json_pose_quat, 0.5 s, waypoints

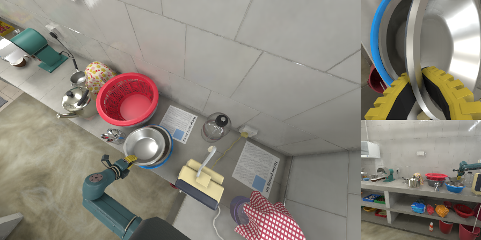R 153 274 224, 54 -2 -84, 84 -6 54, 2. Base. Camera 248 28 939, 31 18 -93, 50 -87 0
{"arm": {"position": [0.153, 0.274, 0.224], "rotation": [0.198, 0.700, 0.657, 0.198], "gripper": 0.002}, "base": [0.000, 0.000, 0.000]}

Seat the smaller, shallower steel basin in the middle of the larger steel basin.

{"arm": {"position": [0.153, 0.274, 0.225], "rotation": [0.200, 0.700, 0.656, 0.200], "gripper": 0.000}}
